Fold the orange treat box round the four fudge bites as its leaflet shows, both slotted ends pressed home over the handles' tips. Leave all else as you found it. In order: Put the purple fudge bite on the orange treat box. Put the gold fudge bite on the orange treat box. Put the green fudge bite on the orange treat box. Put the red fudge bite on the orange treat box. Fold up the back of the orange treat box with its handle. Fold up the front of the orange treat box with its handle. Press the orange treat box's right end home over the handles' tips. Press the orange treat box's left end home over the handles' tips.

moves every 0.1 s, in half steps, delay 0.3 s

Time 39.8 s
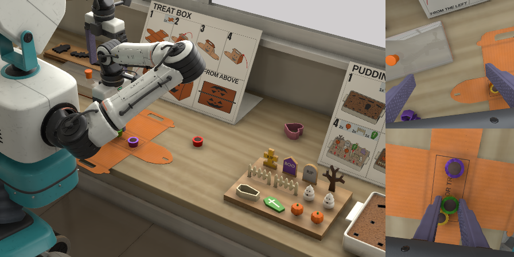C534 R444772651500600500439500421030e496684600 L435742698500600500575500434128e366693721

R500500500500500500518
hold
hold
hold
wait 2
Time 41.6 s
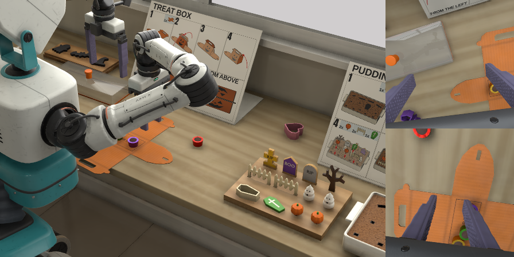C534 R473761647499600500439500421048e503688580 L435742698500600500575500434128e366693722

R596500490
R572500492
R548500495
R524498497
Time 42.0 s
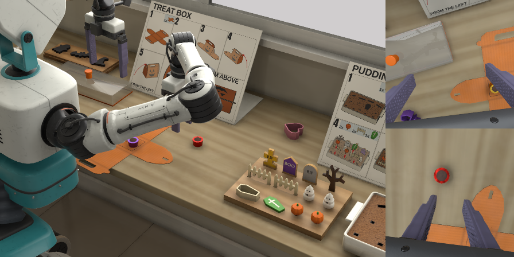C534 R496761644499600500439499421048e505693570 L435742698500600500575500434128e366693722

hold
R500500500
hold
R500504500
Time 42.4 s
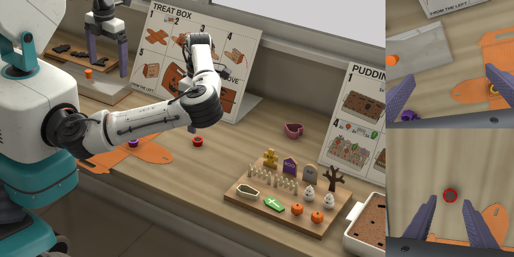C534 R505761643499600500439499421048e506695568 L435742698500600500575500434128e366693721

R499518502e500498500
R499534502
R500542500
R500544500
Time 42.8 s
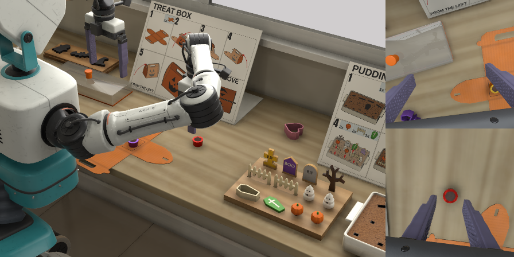C534 R505761643500600500439500421048e506695568 L435742698500600500575500434128e366693721

R500540500
R498536499
R500522500
hold
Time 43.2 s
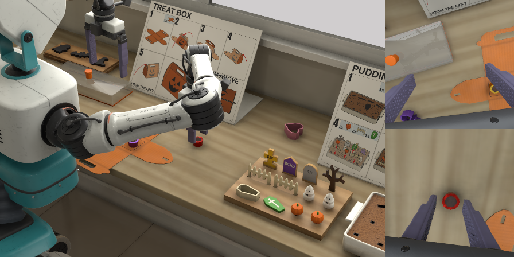C534 R505771643500600500439500421048e507697568 L435742698500600500575500434128e366693722

hold
hold
R500500500500500500479
hold
hold
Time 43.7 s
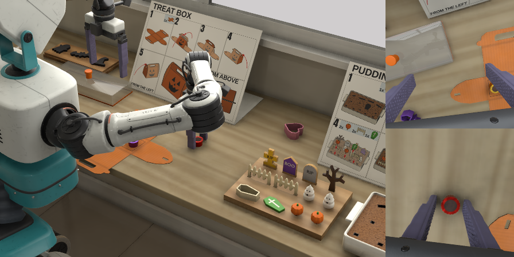C534 R505775643500600500439500421048e507699569 L435742698500600500575500434128e366693722

hold
hold
hold
R499482502
R497452500
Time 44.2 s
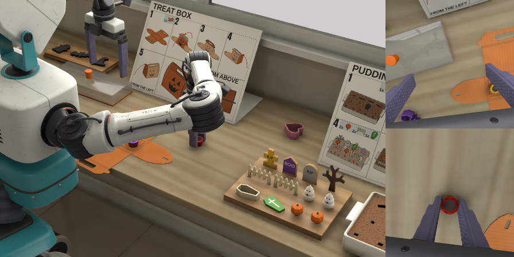C534 R505774643500600500439500421030e507699569 L435742698500600500575500434128e366693722

R479438502
R448450504e491470506
R420468509e490468517
R404484510e491474526
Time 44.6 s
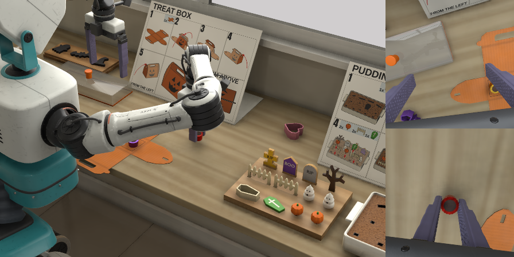C534 R504768643500600500439500421030e507698568 L435742698500600500575500434128e366693722

R397494510e491476533
R394500511
R394502511
R397504510
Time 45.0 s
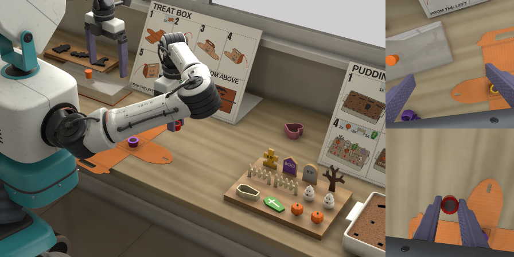C534 R489762645501600500439500421030e505691572 L435742698500600500575500434128e366693722

R408508508
R428516508e483482544
R451524507
R472534505
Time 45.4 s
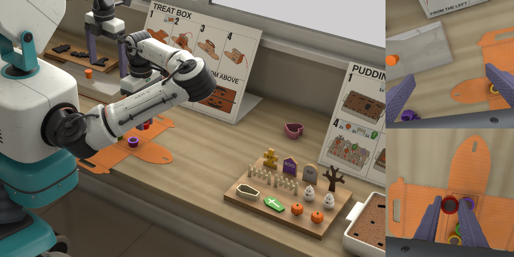C534 R463762647501600500439500421030e502686583 L435742698500600500575500434128e366693722

R487540501
R496542499
R500534500
R500516500
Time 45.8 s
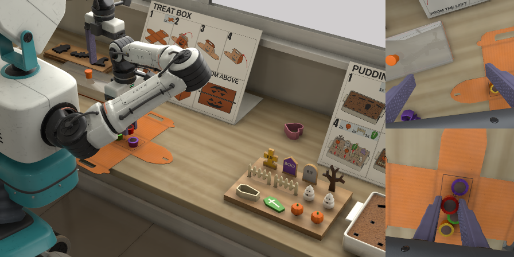C534 R453768649500600499439500421030e499684591 L435742698500600500575500434128e366693722

hold
hold
R500500500500500500540
R500500500500500500540
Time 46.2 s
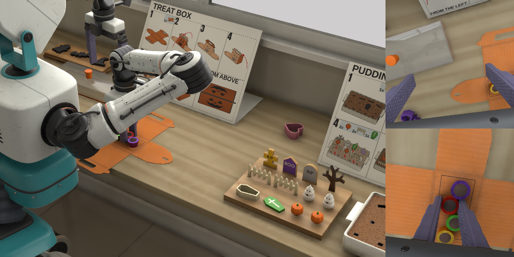C534 R453774649500600500439500421030e500687593 L435742698500600500575500434128e366693722

R500500500500500500540
R500500500500500500540
R500500500500500500540
R500500500500500500540
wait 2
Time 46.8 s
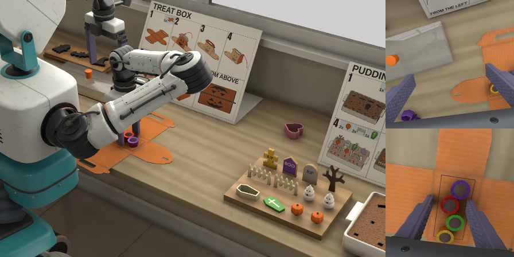C534 R453774649500600500439500421069e500687593 L435742698500600500575500434128e366693722

hold
hold
R503482500 L512504497499488502500
R504450498 L531510490494464505500
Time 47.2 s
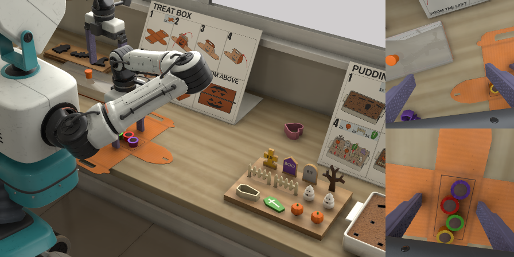C534 R453774649500600500439500421099e500687593 L435742698500600500575500434128e366693722

R519438484 L545516488491448509500
R546452459 L551518487491444509500
R566472442e517510404 L552518486493442507500
R574492435 L553516484493442507500
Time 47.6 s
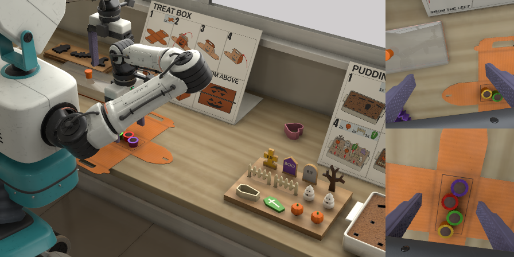C534 R453769648500600500439500421099e500685591 L438743697498600497583500444128e369693720

R565508440 L554516487493444507500
R549520456 L554516487490444507500
R530528475 L554516487490442507500
R513538489 L554516487493442507500
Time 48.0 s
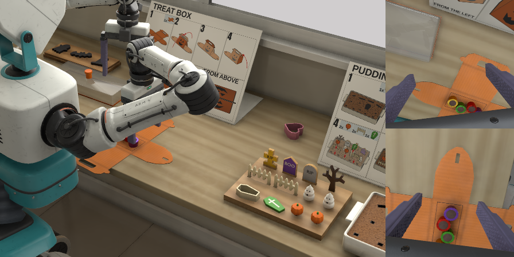C534 R468762635499600501439500421099e503688571 L451747694494599488599505491128e381695715

R502534497 L555518485493444507500
R500516500 L554518487493444507500
L553516488493446507500
R500500500 L548512488494450505500
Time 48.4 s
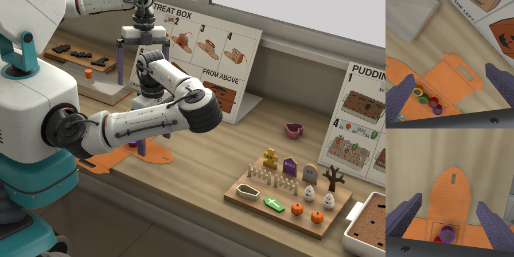C534 R473769630499600500439500421099e505694562 L463751690495597478593513534128e392697708

L535510493495466504500
L516504499497486500500
L503500500
L500500500501500498500
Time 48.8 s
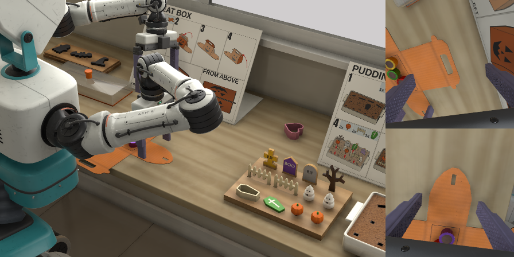C534 R473770630500600500439500421099e505695563 L474754687499596471572521566128e400701700

L500500500
hold
R500508500
R500522500
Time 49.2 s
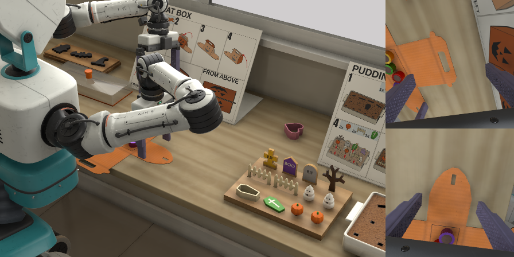C534 R473770630500600500439500421099e505695563 L475755687500596471570521568128e401702699

R500526500e501502506
R500520500
R499514502501500498500
R500512500
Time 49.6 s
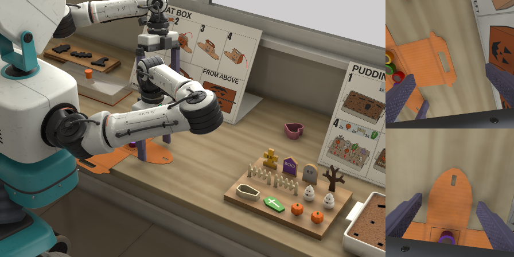C534 R473773630500600500439500421099e506696563 L475755687500596471570521568128e401702699

R500508500
hold
hold
R500506500500502500481
hold
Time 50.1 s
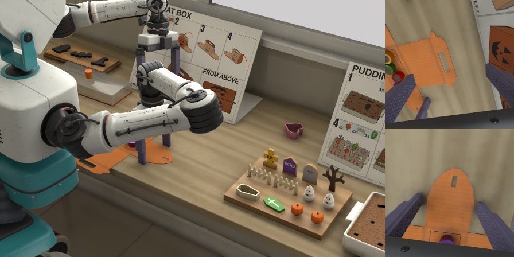C534 R473776631500600500439500421099e506696564 L475755687500596471570521568128e401702699

hold
hold
hold
hold
hold
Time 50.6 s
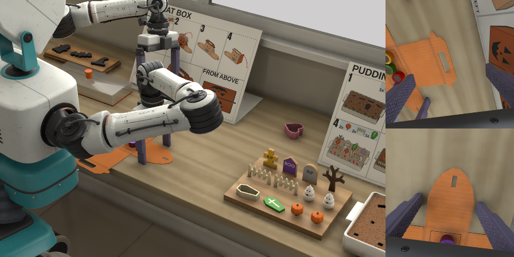C534 R473776631500600500439500421099e506696564 L475755687500596471570521568128e401702699

R500506500500500500497
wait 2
R519502511500508500500
R537498524500516500500
R542498530500518500500
R537500527500516500500
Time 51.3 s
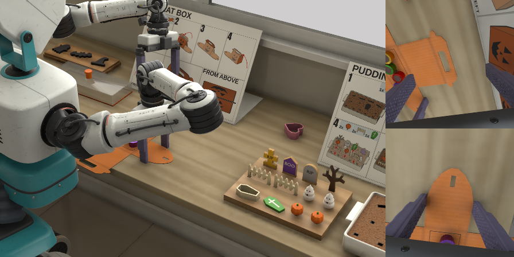C534 R473776631500600500438500421083e506696564 L475755687500596471570521568128e401702699

R523500516501510498500
hold
hold
R500500500500500500500
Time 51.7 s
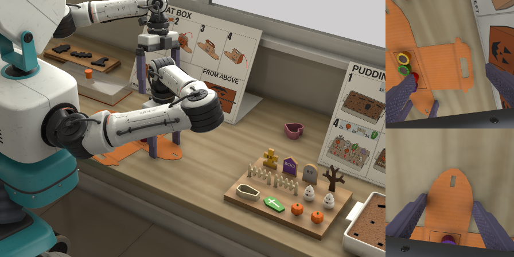C534 R481775636500600500430500428083e506697566 L475755687500596471570521568128e401702699

hold
L500502500
R500498500503500495500 L500510497
R500494500510500490500 L496522495500498500500
R500492500515500486500 L496528495
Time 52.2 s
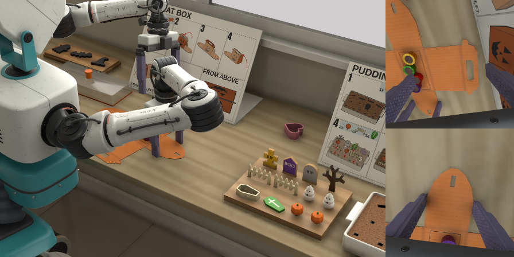C534 R483776637500600500428500430083e506697567 L475755687500596471570521568128e401702699

R500492500515500486500 L495530497
R500492500513500489500e495492479 L495532494
R500496500509500491500e497492488 L493534493
R500498500 L491534491
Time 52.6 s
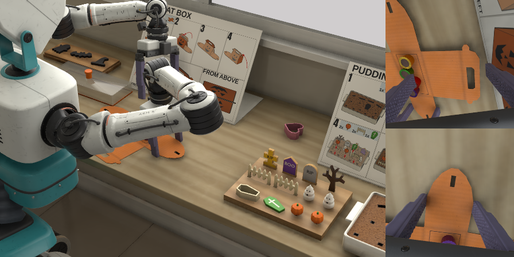C534 R482774637507600507428510431083e506697564 L474759687500596471569521569128e400703701

L490532490
R500502500498500503500 L491518491
R500506500493500507500 L495500494e492492504
R500508500489500512500 L493484495
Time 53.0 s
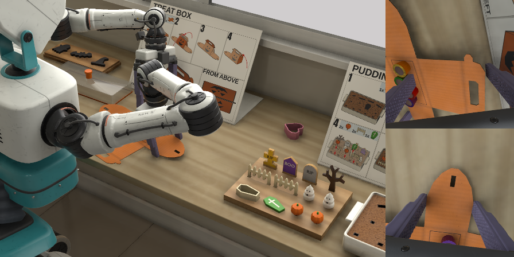C534 R482773637513598513429519432083e505696561 L473767685500596471569521569128e398706705

R502508501489500512500 L492474494
R502508501487500511500 L488464489
R500508500487500511500 L484456484
L477448477
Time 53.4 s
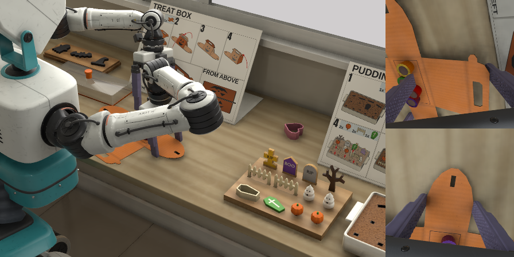C534 R482774637506600507429509431083e506696563 L471766683500596471569521569128e396706706

R500502500499502502500 L470444469
L463446462501500498500
L457454454502500497500
L450464450505500496500
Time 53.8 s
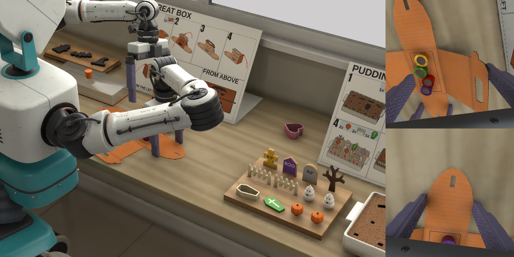C534 R482776637500600500429500430083e506696567 L468757680500596471569521569128e393700708

L446474444505500496500
L441490441507502493500e459468513
L441504441510502490500
L445516446512500487500
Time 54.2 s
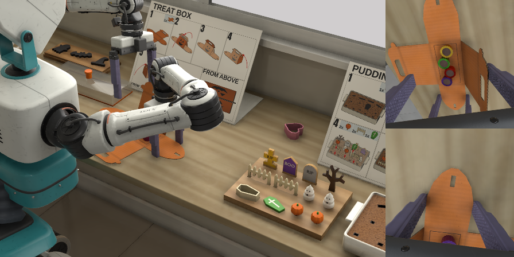C534 R482776637500600500428500430083e506696567 L457746669504597475570516570128e385693711

L452524454513500485500
L459526461515500486500
L467524467515500486500
L476506475515502486500
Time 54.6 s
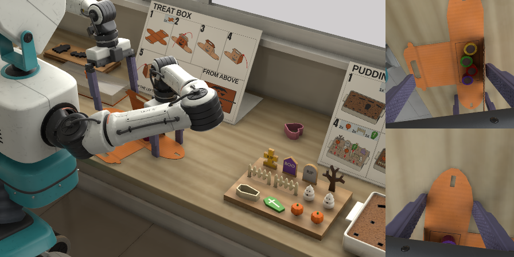C534 R482776637500600500428500430083e506696567 L446747658511598482571505571128e377686713

L481488482513502485500
L479482478510500490500
L477484477506500495500
L484492484504500498500
